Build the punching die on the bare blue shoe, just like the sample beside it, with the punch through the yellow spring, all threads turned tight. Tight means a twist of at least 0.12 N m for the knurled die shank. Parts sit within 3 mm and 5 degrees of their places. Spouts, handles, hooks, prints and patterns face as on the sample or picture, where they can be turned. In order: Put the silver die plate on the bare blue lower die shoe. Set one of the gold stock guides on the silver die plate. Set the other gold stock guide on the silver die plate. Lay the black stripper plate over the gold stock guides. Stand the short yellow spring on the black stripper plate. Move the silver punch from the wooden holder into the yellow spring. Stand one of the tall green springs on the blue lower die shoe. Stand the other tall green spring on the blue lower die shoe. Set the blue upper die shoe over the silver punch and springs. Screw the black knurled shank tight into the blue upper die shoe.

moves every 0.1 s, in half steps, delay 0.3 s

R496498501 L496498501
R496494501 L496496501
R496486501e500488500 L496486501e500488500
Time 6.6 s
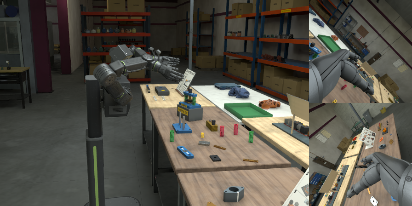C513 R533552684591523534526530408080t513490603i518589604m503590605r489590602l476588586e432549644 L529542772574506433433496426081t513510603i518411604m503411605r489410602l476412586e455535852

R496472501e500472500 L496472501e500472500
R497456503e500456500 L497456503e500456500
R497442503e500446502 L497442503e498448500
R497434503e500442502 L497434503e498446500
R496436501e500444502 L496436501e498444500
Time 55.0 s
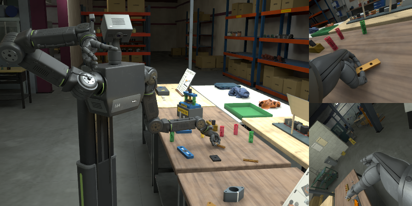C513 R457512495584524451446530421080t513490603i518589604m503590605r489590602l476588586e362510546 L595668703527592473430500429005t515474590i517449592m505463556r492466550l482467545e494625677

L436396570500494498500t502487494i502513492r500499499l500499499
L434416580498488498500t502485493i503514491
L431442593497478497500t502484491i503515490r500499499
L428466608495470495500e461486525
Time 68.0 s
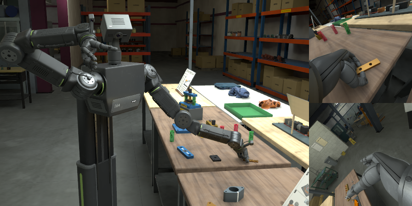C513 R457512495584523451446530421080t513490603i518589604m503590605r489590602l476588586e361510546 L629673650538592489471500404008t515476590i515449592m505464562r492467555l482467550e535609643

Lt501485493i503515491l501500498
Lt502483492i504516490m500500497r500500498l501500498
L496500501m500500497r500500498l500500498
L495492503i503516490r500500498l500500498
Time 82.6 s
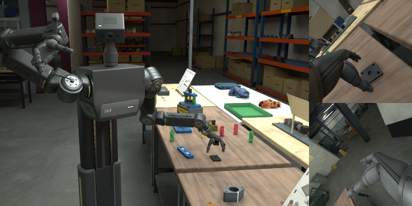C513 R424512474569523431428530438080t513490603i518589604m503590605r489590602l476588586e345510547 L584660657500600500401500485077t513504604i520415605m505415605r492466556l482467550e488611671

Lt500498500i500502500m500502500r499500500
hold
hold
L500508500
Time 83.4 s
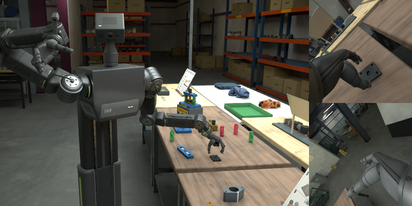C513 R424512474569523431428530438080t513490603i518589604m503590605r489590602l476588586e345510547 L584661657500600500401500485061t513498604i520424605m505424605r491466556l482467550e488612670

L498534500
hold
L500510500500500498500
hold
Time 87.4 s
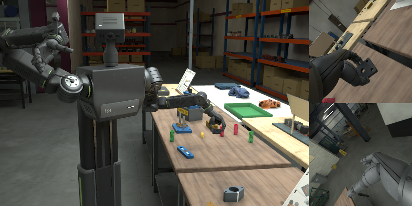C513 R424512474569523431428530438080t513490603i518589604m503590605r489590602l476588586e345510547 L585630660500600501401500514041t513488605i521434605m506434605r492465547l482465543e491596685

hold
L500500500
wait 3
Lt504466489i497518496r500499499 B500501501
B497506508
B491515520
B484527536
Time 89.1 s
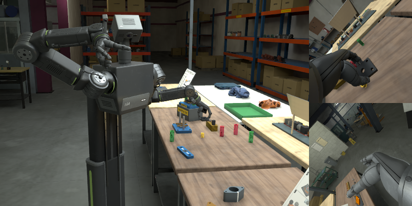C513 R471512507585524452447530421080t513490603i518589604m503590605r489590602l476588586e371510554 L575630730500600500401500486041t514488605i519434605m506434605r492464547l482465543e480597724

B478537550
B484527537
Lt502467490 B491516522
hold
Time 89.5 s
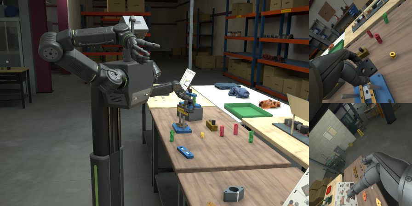C513 R497512538592523469463529412080t513490603i518589604m503590605r489590602l476588586e391510565 L556630776500600500405500467041t514488605i519434605m506434605r492464547l482465543e463597753

hold
hold
hold
hold
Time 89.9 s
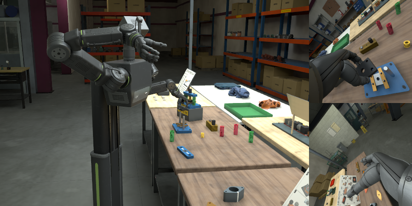C513 R503512547594523475468530410080t513490603i518589604m503590605r489590602l476588586e398511569 L548630788500600500407500462041t514488605i519434605m506434605r492464547l482465543e455597762

hold
hold
hold
Lt501467490
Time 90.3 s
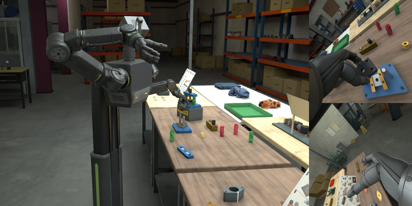C513 R503512545594523475468530410080t513490603i518589604m503590605r489590602l476588586e397510569 L549630787500600500407500462041t514488605i519434605m506434605r492464547l482465543e456597762

hold
hold
hold
L499514504500506500500
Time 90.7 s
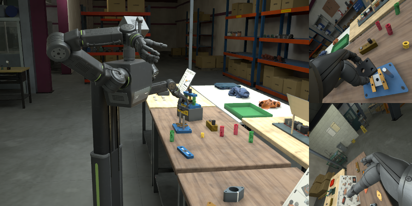C513 R503512546594523475468530410080t513490603i518589604m503590605r489590602l476588586e397510570 L549630787500600500407500462041t513488605i519434605m506434605r492464547l482465543e455597762

L496530509500512500500e501516487
L493560516500520500500e505528478
L494582518500528500500e508526480
L495596515500530500500
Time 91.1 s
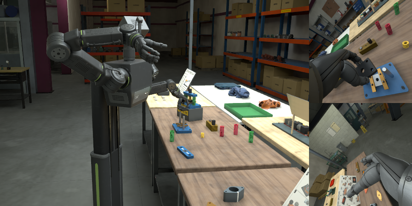C513 R503512546594523475468530410080t513490603i518589604m503590605r489590602l476588586e397510570 L549631788500600500407500464041t512488605i519434605m506434605r492464547l482465543e455597762

L496596511500530500500
L497578505500522500500
L498556500500516500500
L500530498
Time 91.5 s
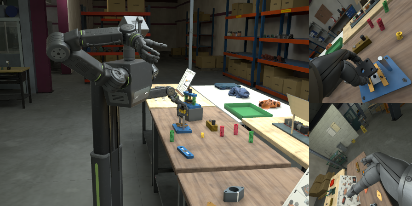C513 R503512546594523475468530410080t513490603i518589604m503590605r489590602l476588586e397510570 L548645791500600500402500479041t512488605i519434605m506434605r492464547l482465543e457600759

Li499517496
hold
hold
hold
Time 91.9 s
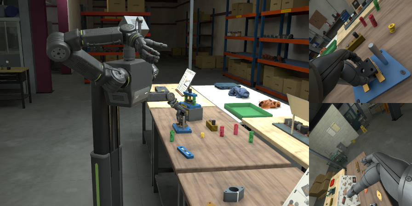C513 R503512546594523475468530410080t513490603i518589604m503590605r489590602l476588586e397510570 L548654791500600500401500487041t512488604i519434605m506434605r492464547l482465543e458601759

hold
L500496500
hold
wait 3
L500500498502500500500
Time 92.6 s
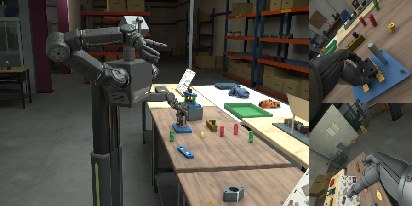C513 R503512546594523475468530410080t513490603i518589604m503590605r489590602l476588586e397510570 L548654791500600500401500487041t512488604i520434605m506434605r492464547l482465543e458602759

L500504498
L500508498504500499500
L500512498
L502514498
L502514500
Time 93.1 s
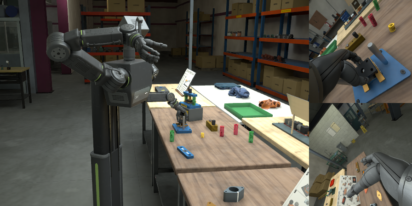C513 R503512546594523475468530410080t513490603i518589604m503590605r489590602l476588586e397510570 L548655791500600501401500487041t512488604i520434605m506434605r492464547l482465543e458602758

L500512500t504467490i499517497m499517495
L500510500
L500510498
hold
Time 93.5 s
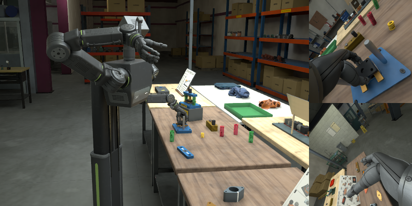C513 R503512546594523475468530410080t513490603i518589604m503590605r489590602l476588586e397510570 L548657791500600502401500487041t512488604i520434605m506434605r492464547l482465543e458603758

hold
hold
Lt502471492i499515497m499514496
Lt501488498i499506499m500506499
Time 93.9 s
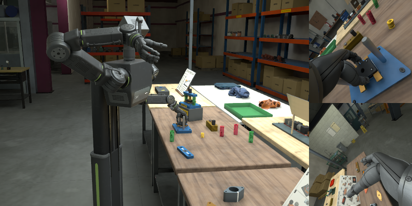C513 R503512546594523475468530410080t513490603i518589604m503590605r489590602l476588586e397510570 L548659791500600502401500487041t513488605i521434605m505434605r492464547l482465543e459603757

Lt500501500i500499500m501500500
L500496500t500501500i500499500m500499500
Lt500501500i500498500m500498500
L500496500t500501500i500498500m500498500
L500486500498496498500t500504500i500496500m500496500
L500470500493492497500t500508500i500493500m500493500r500501501l500500502
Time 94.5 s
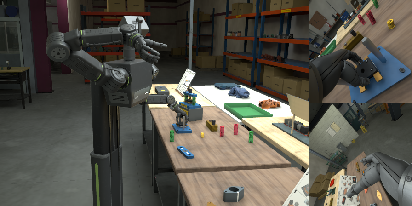C513 R503512546594523475468530410080t513490603i518589604m503590605r489590602l476588586e397510570 L548659791500600502401500487046t513490605i521432605m505432605r492464547l482465543e459603757

L498442500487482497500t500505500i500496500m500495500r500502505l500502504
L500418500483474498500t500502500m500498500r500501504l501503504
L502404491479468497500t500499500r500501506l501501504
L509404477476466495500i499500500m500501500l500500502
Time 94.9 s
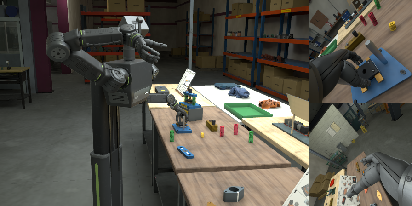C513 R503512546594523475468530410080t513490603i518589604m503590605r489590602l476588586e397510570 L548656791501600500401501485057t513496605i521426605m505426605r492465547l482465544e458603758

L518418453475464491500r500501504l500500502
L527434428477464489500r500500502
L533450409477462489500
L537458399477464489500l500500501
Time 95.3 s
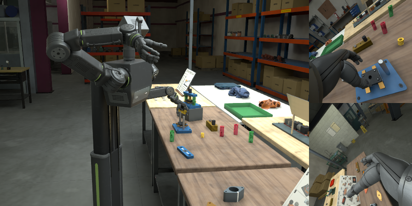C513 R503512546594523475468530410080t513490603i518589604m503590605r489590602l476588586e397510570 L548640789504599488406500467057t513496605i520426605m505426605r492466554l482467548e456601758

L539470401478464486500e513534468
L541484407478466486500e515534468
L544512422480468486500e521540458
L546536439483470487500e523540458
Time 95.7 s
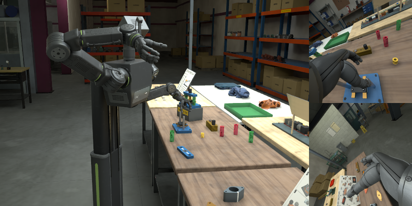C513 R503512546594523475468530410080t513490603i518589604m503590605r489590602l476588586e397510570 L554632773515596477415500447057t513496605i520426605m505426605r492466555l482467550e457606753

L549562454485474487500e523536458
L549576462487474489500e521528465
L550584466489476488500e520524471
L550586466489476488500e523520476
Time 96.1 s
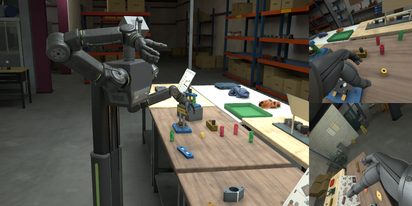C513 R503512545594523475468530410080t513490603i518589604m503590605r489590602l476588586e398510570 L562634760527592471427500432057t513496605i520426605m505426605r492466555l482467550e460613746

L548584467491476486500e524520480
L544578470491478488500e527518482
L535564474493482489500e522512489
L525546482494488493500e518506496
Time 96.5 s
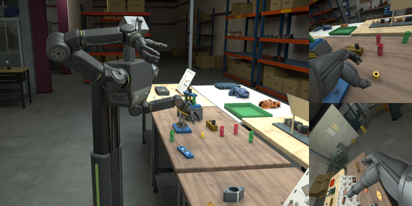C513 R503512545594523475468530410080t513490603i518589604m503590605r489590602l476588586e397510570 L571648754537588470437500422057t513495605i520426605m505426605r492466555l482467550e464617741

L514526491e511502502
Le504502501
hold
hold
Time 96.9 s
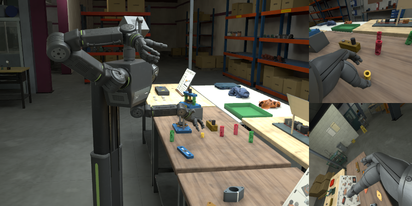C513 R503512545594523475468530410080t513490603i518589604m503590605r489590602l476588586e397510570 L577658750545584470445500416057t513495605i520426605m505426605r492466555l482467550e468620739

hold
hold
L500500500500498500500
L498500502
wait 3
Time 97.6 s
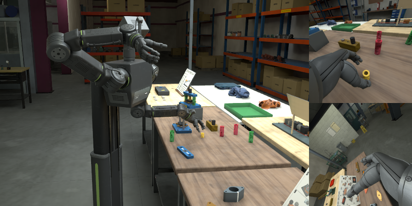C513 R503512545594523475468530410080t513490603i518589604m503590605r489590602l476588586e397510570 L577659750546584470446500416057t513496605i520426605m505426605r492466555l482467550e469620739

L502508500t500498500i500503500m500503500
L503516497t500492500i500508500m500505500
L507528496t500490500i500506500m500505500
L509534496t500496500i500505500m500505500
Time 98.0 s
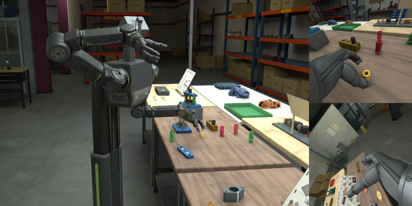C513 R503512545594523475468530410080t513490603i518589604m503590605r489590602l476588586e397510570 L577659750546584471446500416057t513495605i520426605m505426605r492466555l482467550e469620739

L509534496t500496500i500504500m500505500
L507528494500502500500i500502500m500502500
Lt500486498i500507499m500506499r500500498l501500499
Lt500499500i500501500m500501500r499500500l501500500
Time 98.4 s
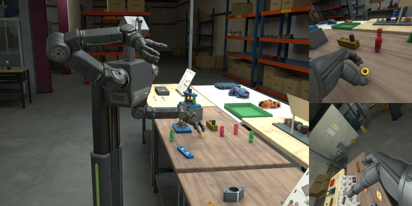C513 R503512545594523475468530410080t513490603i518589604m503590605r489590602l476588586e397510570 L578663750546584471446500416042t513488605i520433605m505433605r492466555l482467550e470621737

L500502500t501489498i500507499m500507499r500500499l500500499
Lt500506500i500498500m500499500r500500501l500500501
hold
Lt499507501m500497501
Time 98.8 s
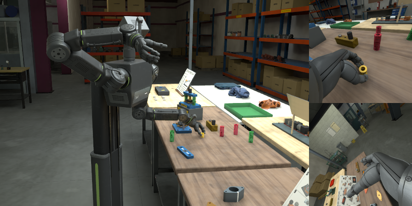C513 R503512545594523475468530410080t513490603i518589604m503590605r489590602l476588586e397510570 L579666749546584470445500416031t513481604i520438605m505437605r492466555l482467550e471622736

Lt500497501i500504501m500504501
Li500504500
Lt500494500i500505500m500505500
Lt500494500i500506500m500506500
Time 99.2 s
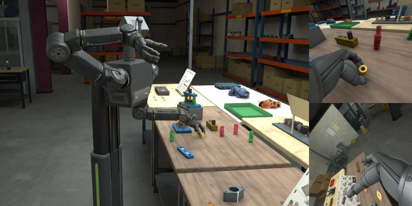C513 R503512545594523475468530410080t513490603i518589604m503590605r489590602l476588586e397510570 L579666749546584470445500416036t513485604i520437605m505436605r492466555l482467550e471622736

Lm500506500
Lt500496500i500505500m500506500
Lt499500500i500506500m500506500
Lt500495498i500502499m500502498l500500499
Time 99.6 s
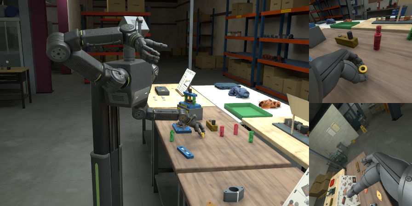C513 R503512545594523475468530410080t513490603i518589604m503590605r489590602l476588586e397510570 L579666749546584470445500416021t513478605i520443605m505444606r492466555l482467550e471622736

Lt501487496i499504498m500504497r500500498l500500498
Lt502479493i499506497m499506496
L498492502i499508498m499508497r500500497l501500498e497496507
L497482503500498500500l501500498e494494508
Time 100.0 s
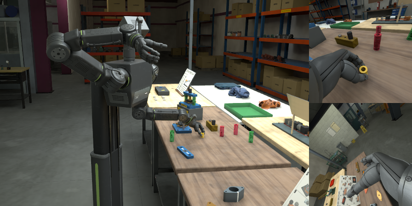C513 R503512545594523475468530410080t513490603i518589604m503590605r489590602l476588586e397510570 L579666749546584470445500416018t513478605i520447605m505447605r492466555l482467550e471622736

L486460509500494500500t501483495i499509497r500500498e485490514
L473436518500490500500t501484495r500500498l500500498e470478531
L457410528500486500500i498510497r500500498l500500498e455470537
L442394535500480500500e447468530
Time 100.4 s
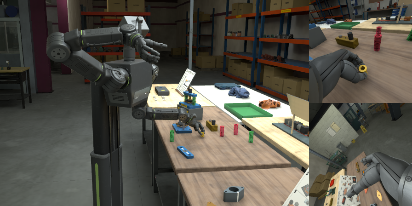C513 R503512545594523475468530410080t513490603i518589604m503590605r489590602l476588586e397510570 L579665749546584470446500416016t513475604i520445606m505446605r492466552l483467547e471621737

L432388542500476500500i499509498r500500498l500499498e442470517
L428386545500476500500e442462523
L428398555500476500500e443450537
L432416571500474500500i498509497r500499499l500499499e448446540
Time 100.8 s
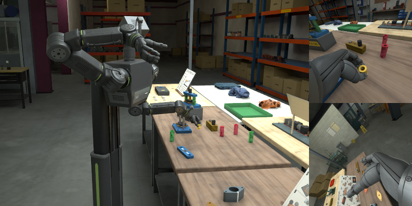C513 R503512545594523475468530410080t513490603i518589604m503590605r489590602l476588586e398510570 L572650754548584475454500411016t513475604i520446605m505447605r492466550l482467545e465617742

L434442591500474500500e450452532
L437464611500474500500e455458520
L440486618500474500500r499499499l500499499e461466511
L444500617500474500500
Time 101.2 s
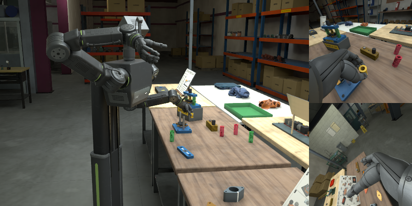C513 R503512545594523475468530410080t513490603i518589604m503590605r489590602l476588586e397510570 L560633764552584482467500406016t513475604i520446606m505447605r492466549l482466544e455610747

L456522598502476500500
L469548571502478500500
L483574541502482500500
L492590518500484500500
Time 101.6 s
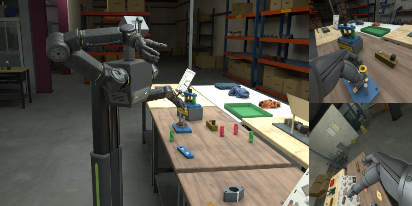C513 R503512546594523475468530410080t513490603i518589604m503590605r489590602l476588586e397510570 L550631784554584489481499402016t513475604i520446605m505447605r491465548l482465543e449603750

L497588505500486500500e518540461
L500572500
L500548498500494502500
hold
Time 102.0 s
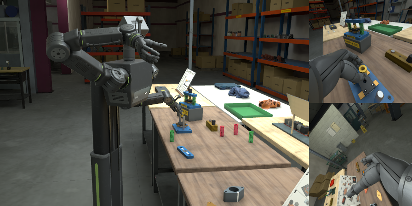C513 R503512546594523475468530410080t513490603i518589604m503590605r489590602l476588586e397510570 L547643791555583495492500400016t513475604i520446605m505447605r491465547l482464543e449607745

hold
hold
hold
L502502500
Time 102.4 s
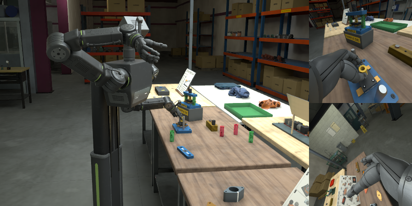C513 R503512545594523475468530410080t513490603i518589604m503590605r489590602l476588586e398510570 L547651791554584497495500400016t513475604i520446605m505447605r491465547l482464543e451611741

L502504500503500503500
L503508497503500505500
L502510498504500507500
L502512498
L502512500
L502512500500500502500
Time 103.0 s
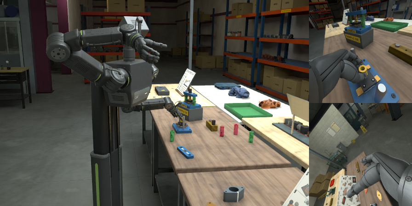C513 R503512545594523475468530410080t513490603i518589604m503590605r489590602l476588586e398510570 L547651791553585498495501400016t513475604i520446605m505447605r491465547l482464543e452612741

hold
hold
hold
Lt501490497i499506498m500505498
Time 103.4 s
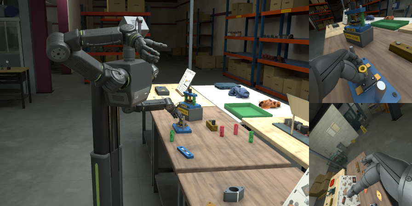C513 R503512545594523475468530410080t513490603i518589604m503590605r489590602l476588586e398510570 L547654791551586499495502400016t513475604i520446605m505447605r491465547l482464543e453612741

L500500500t500498500i500501500m500501500
Lt500501500i500499500m500499500
L500498500t500501500i500498500m500498500
L494486501500504502500t500501500i500498500m500498500
L486468501501508506500t500502500i500497500m500497500
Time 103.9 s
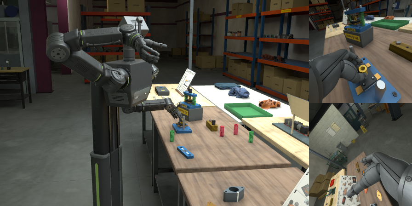C513 R503512545594523475468530410080t513490603i518589604m503590605r489590602l476588586e398510570 L547654791551586499495502400018t513477605i520446606m505446605r491465547l482464543e453613740

L472436502503516512500t500507500i500493500m500493500r500500501l500501502
L464412504502524518500m500493500r501502503
L479404505503530522500r500501505l501502505
L507418505503534524500l500501502e499440570
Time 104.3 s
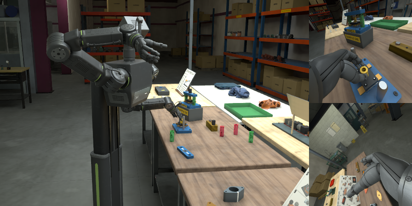C513 R503512545594523475468530410080t513490603i518589604m503590605r489590602l476588586e398510570 L545651791549587498493502400023t513478605i520442606m505443605r491465547l482465543e452611742

L555450506503536524500r500500502l501502503e553484562
L597480511505536523500r500500502l501501502e594504565
L630502514507536523500l501501502
L645512515509536523500r500500502
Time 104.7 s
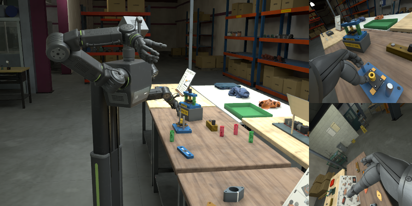C513 R502512545594523475468530410080t513490603i518589604m503590605r489590602l476588586e398510570 L542636791537592493476502403035t513484604i520437606m505437605r491466552l482466547e446600752

L649516514509536523500r500500502l500500501
L647516514511534520500
L641520516513532520500e647460551
L632524522512532518500
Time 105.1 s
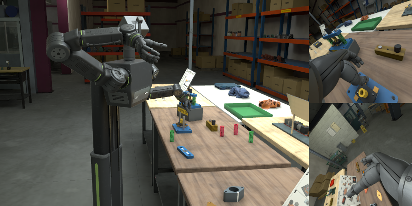C513 R503512546594523475468530410080t513490603i518589604m503590605r489590602l476588586e397510570 L563636793522597490456501410035t513484604i520437606m505437605r492466554l482468549e464600764

L616534533512530516500
L598542546511526514500
L582550553510522510500
L568550556512520508500
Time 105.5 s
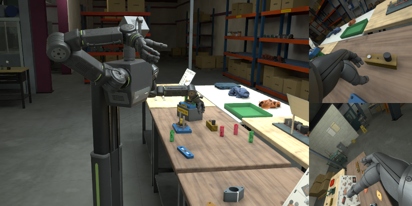C513 R503512546594523475468530410080t513490603i518589604m503590605r489590602l476588586e397510570 L586641796509599493439499421035t513484604i520437606m505437605r492466555l482468550e489594773

L550542548510514506500
L535530535507510505500
L518518518504506501500
L508508508
